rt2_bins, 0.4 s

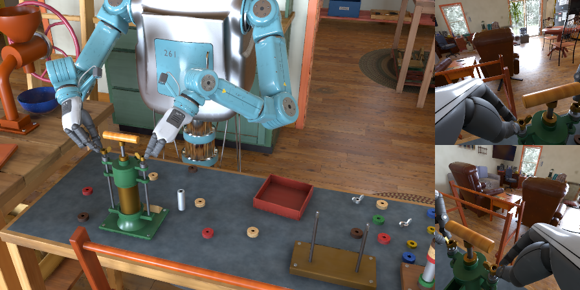R 543 -79 245, -8 52 -85, 99 14 0, 0, tips 15 40 124, 16 54 125, 6 44 63. L 535 64 244, 8 -52 -85, -99 -15 0, 0, tips 15 -37 125, 17 -51 125, 6 -44 63. Base. Camera 1319 493 788, -82 -26 -51, -30 95 0

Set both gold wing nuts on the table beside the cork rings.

0 128 128 133 128 128 129 254 128 128 128 128 128 128 128 128 128 128 128 133 128 128 128 254 128 128 128 128 128 128 128 128 128 128 128 128
